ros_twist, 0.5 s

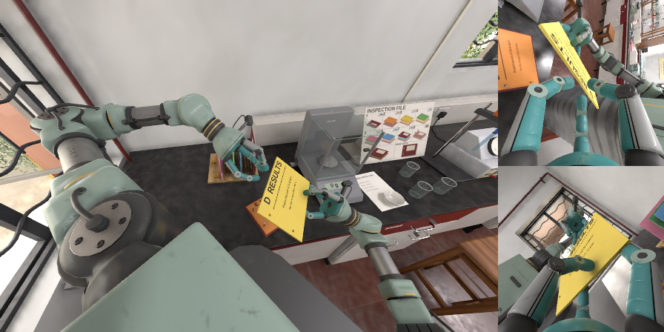R 429 138 1116, -36 81 46, -17 43 -89, 58, tips 0 15 131, 39 29 147, -38 29 147. L 337 254 1191, 23 -80 -55, 23 -51 83, 25, tips 0 20 147, 19 -10 147, -19 -9 147. Base. Head 43 45. Camera 84 59 1529, 51 48 -71, 68 -73 0

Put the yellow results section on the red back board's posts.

right_twist: {linear: {x: 0.054, y: 0.034, z: -0.129}, angular: {x: -0.45, y: -0.11, z: -0.58}}
right_gripper: {position: 0.043}
right_thumb: {thumb_x: 0.000, thumb_y: 0.000, thumb_z: 0.000}
right_index: {index_x: 0.000, index_y: 0.000, index_z: 0.000}
right_middle: {middle_x: 0.000, middle_y: 0.000, middle_z: 0.000}
left_twist: {linear: {x: 0.010, y: 0.039, z: -0.136}, angular: {x: 0.73, y: 0.53, z: 0.18}}
left_gripper: {position: 0.024}
left_thumb: {thumb_x: 0.000, thumb_y: 0.000, thumb_z: 0.000}
left_index: {index_x: 0.000, index_y: 0.000, index_z: 0.000}
left_middle: {middle_x: 0.000, middle_y: 0.000, middle_z: 0.000}
cmd_vel: {linear: {x: 0.000, y: 0.000}, angular: {z: 0.000}}
head: {pan: 0.00, tilt: 0.00}
